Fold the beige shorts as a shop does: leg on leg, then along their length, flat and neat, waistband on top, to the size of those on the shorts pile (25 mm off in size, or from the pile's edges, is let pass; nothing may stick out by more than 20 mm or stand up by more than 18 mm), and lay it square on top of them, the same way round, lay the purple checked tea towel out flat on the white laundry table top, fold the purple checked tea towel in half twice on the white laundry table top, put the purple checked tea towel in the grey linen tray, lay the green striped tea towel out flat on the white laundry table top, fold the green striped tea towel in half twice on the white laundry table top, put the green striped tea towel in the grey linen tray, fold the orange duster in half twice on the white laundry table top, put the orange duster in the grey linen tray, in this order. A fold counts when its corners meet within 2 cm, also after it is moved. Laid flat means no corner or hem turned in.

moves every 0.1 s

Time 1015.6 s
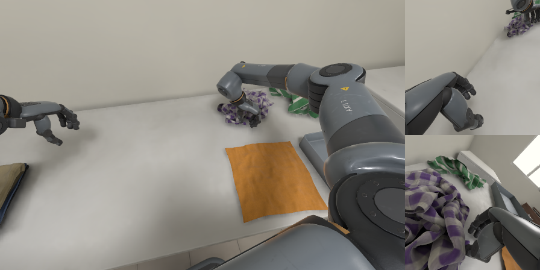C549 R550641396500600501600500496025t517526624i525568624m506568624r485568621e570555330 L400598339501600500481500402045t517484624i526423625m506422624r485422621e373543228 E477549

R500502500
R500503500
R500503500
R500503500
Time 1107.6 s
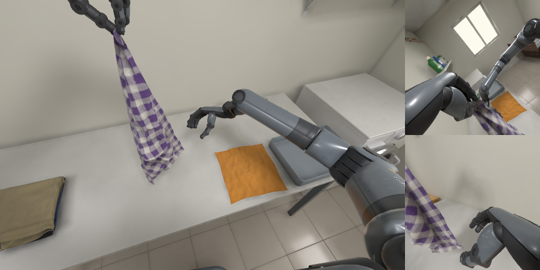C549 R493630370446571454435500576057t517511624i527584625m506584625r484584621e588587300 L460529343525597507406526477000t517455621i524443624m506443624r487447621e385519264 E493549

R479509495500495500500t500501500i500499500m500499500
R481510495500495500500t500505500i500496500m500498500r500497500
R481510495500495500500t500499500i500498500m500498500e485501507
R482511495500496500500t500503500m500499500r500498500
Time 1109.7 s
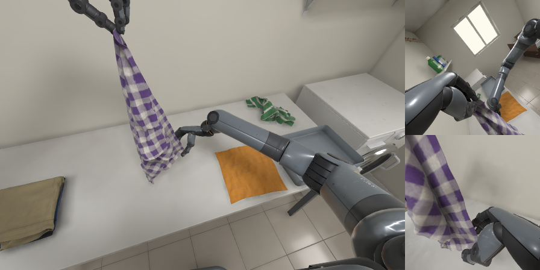C549 R475646359451571450428499569044t517517624i526578625m506578624r485577621e575594301 L460529343525597507406526477000t517455621i524443624m506443624r487447621e385519264 E493549

R499500499r500495500
R499500499499500500500t500504500i500495500m500495500r500495500
Ri500495500m500495500r500495500
Rt500504500i500495500m500495500r500495500
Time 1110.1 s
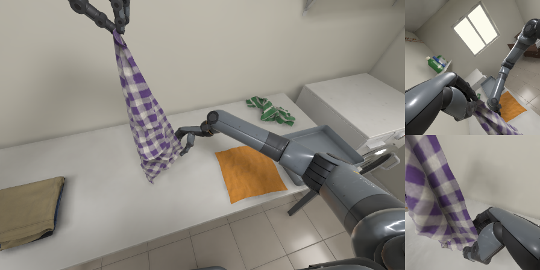C549 R475646359451571449428500569033t517523624i526572625m506572624r485571621e574594301 L460529343525597507406526477000t517455621i524443624m506443624r487447621e385519264 E493549

R499500499t500504500i500495500m500495500r500495500
Rt500504500i500495500m500495500r500495500
Rt500505500i500495500m500495500r500495500
Ri500495500m500495500r500495500
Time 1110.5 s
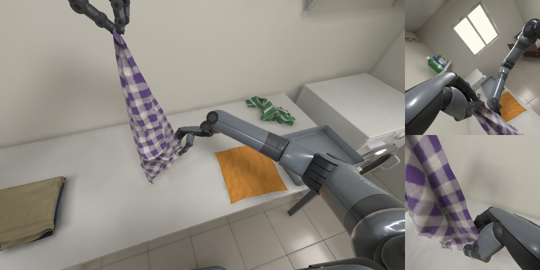C549 R475646359451571449428500569022t517527624i525566625m506566624r486565621e574594301 L460529343525597507406526477000t517455621i524443624m506443624r487447621e385519264 E493549

R500499499t500504500i500495500m500495500r500495500
Rt500504500i500495500m500495500r500495500
R499500499t500505500i500495500m500495500r500495500
Rt500505500i500495500m500495500r500496500
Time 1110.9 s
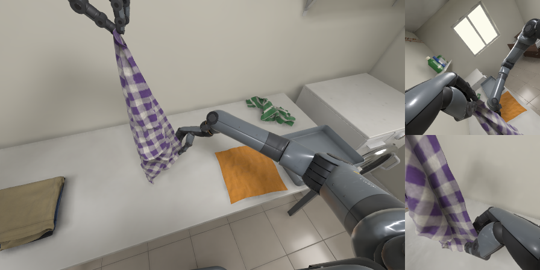C549 R475646358451571449428500569012t517532624i525560625m506560624r486559621e575594301 L460529343525597507406526477000t517455621i524443624m506443624r487447621e385519264 E493549

Rt500505500i500495500m500495500r500494500
Rt500505500i499495500m500495500r500494500
Rt500505500i499494500m500495500
Rt500505500i499494500m500495500r501494500
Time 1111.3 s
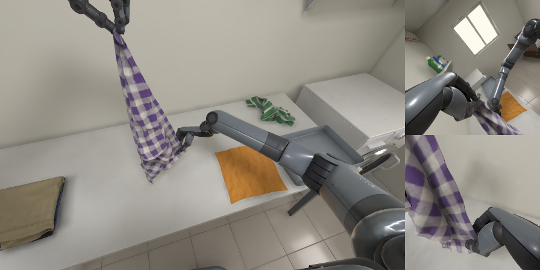C549 R474646358451571449428500569002t517537624i524555625m506555625r487553621e575594301 L460529343525597507406526477000t517455621i524443624m506443624r487447621e385519264 E493549

Rt500505500i499494499m500495500r500495500
Rt500506500i500494499m500495500
Rt500508499
Rt501512496i499492497m500496498
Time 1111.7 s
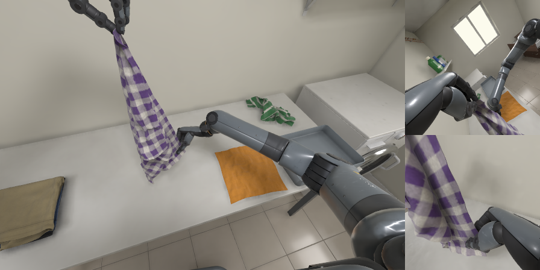C549 R474646358451571449428500569000t516538625i524551625m506551626r487548621e574594301 L460529343525597507406526477000t517455621i524443624m506443624r487447621e385519264 E493549

Rt503524491i499486494m500492496
Rt505534485i498481491m500489494
Rt505535484i498481491
hold
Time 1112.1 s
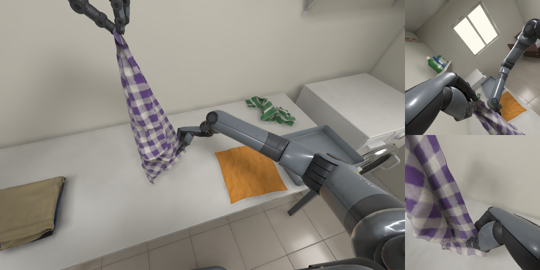C549 R474646358451571449428500569000t516540625i524550625m506550625r487548621e574594301 L460529343525597507406526477000t517455621i524443624m506443624r487447621e385519264 E493549

hold
hold
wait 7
R502495502500502500500 L493500499501500500500
R505490504501503500500 L485500498502500500500
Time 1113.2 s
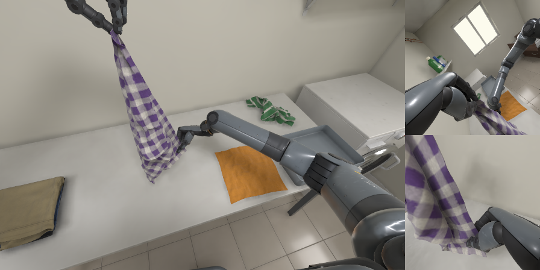C549 R475645359450571450429500571000t515540625i524549625m506550625r487548621e575594301 L458529342525597508406526477000t517455621i524443624m506443624r487447621e384519264 E493549

R507484505502505500500 L477499497504500501500
R508479506503506500500 L471499497505501501500e493500484
R509478506503506500500 L469500496505501501500
R509478507503507500500 L469500497505500502500
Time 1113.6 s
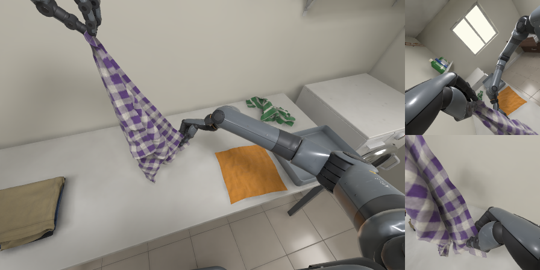C549 R479637362446573458436497577000t515540625i524549625m506550625r487548621e582591300 L445529342524596515406526480000t517455621i524443624m506443624r487447621e381521257 E493549

R510478508503507500500 L470501498506500502500
R510478508503507500500e516489499 L470500498506501502500
R511479507503507500500 L470502497505501501500
R511478507503506500500 L469504497504500501500
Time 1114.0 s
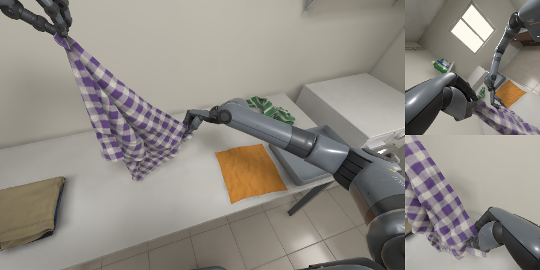C549 R483627366442575467445493583000t515540625i524549625m506549625r487548621e589587299 L432530341522595523405526483000t517455621i524443624m506443624r487447621e379522251 E493549

R512478507503506500500 L469506497504500502500
R512479507503506500500 L470509497505500502500
R512479507502506500500 L470511497505501501500
R511478507502506500500 L471512497504501501500
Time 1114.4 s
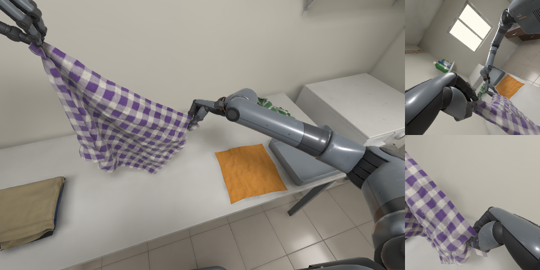C549 R488617370440576476453490587000t515540625i524549625m506549625r487548621e594584298 L418534341521593530404526485000t517455621i524443624m506443624r487447621e377524245 E493549

R509478506503506500500 L472513498504500501500
R507478506503506500500 L473515499505500502500
R506478505503506500500 L475515499505500502500
R506477504503506500500 L475517499504500501500
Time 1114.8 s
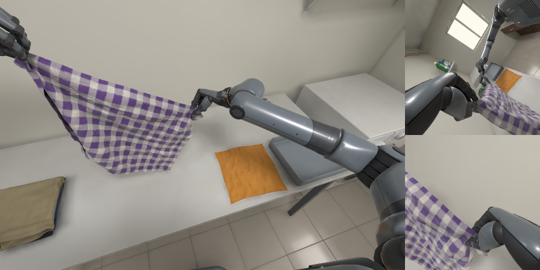C549 R491609372438577484460486590000t515540625i524549625m506549625r487548621e597581296 L408539340519592536404525487000t517455621i524443624m506443624r487447621e376525239 E493549

R505477504502506500500 L477519499504501501500
R504476504502505500500 L477522500505501502500m500506497
R503476504503506500500 L478524501505500502500
R502477504503506500500 L479524501505500501500
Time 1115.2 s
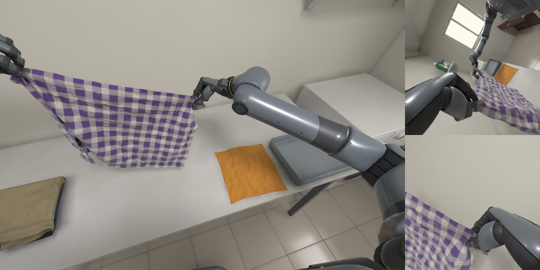C549 R493597375437578494469482593000t515540625i524549624m506549625r487548621e599580296 L396550341517589543403524490000t517455621i524443624m506443624r487447621e376526236 E493549

R501477503503506500500 L480524501505500501500
R500477503503506500500e500496502 L481525502505500501500
R498479503503507500500e498497503 L482525503505500501500
R497479502503507500500 L483525503505501502500
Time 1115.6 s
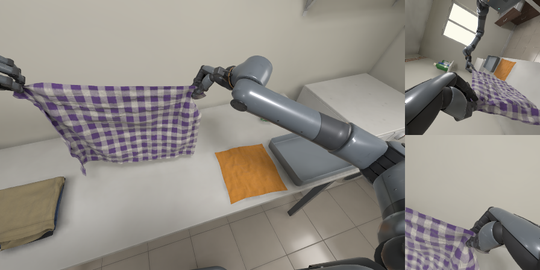C549 R493587377437578504479478595000t515540624i524549624m506549624r487548621e598579297 L388561342516585550403523492000t517455621i524443624m506443624r487447621e375527235 E493549

R494480502503507500500 L484526503506501502500
R492481502503507501500 L485526503506500501500
R492483501503507500500 L486524504505500501500
R492485500503506500500 L489521503504500501500
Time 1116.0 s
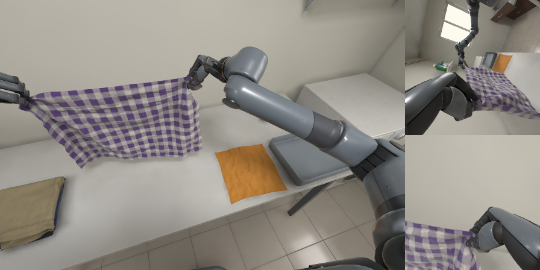C549 R490579378438577514489474596000t515540624i524549624m506548624r487548621e595580299 L381572344515581557403522494000t517455621i524443624m506443624r487447621e375529236 E493549

R494489501502504500500 L492516503503500501500
R496493501501503500500 L495511502503500501500
R499496500 L498505500
L500501499
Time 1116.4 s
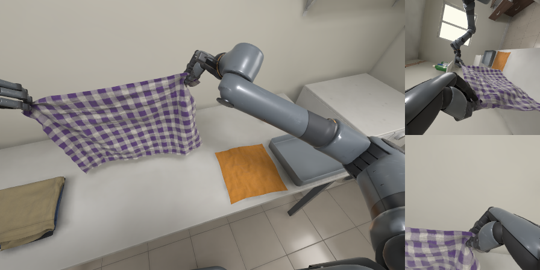C549 R488577378439577517492472596000t515540624i524549624m506548624r487548621e592580301 L379577345514579559402521495000t517455621i524443624m506443624r487447621e375530236 E493549

hold
hold
hold
hold
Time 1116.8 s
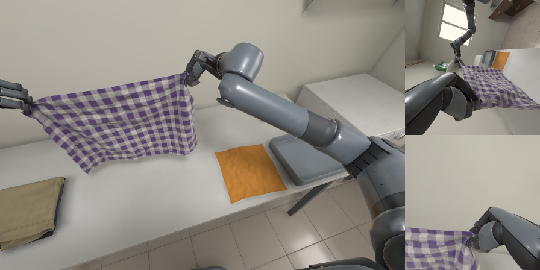C549 R488577378439577517492472596000t515540624i524549624m506548624r487548621e592580301 L379577345514579559402521495000t517455621i524443624m506443624r487447621e374530236 E493549

hold
hold
hold
hold
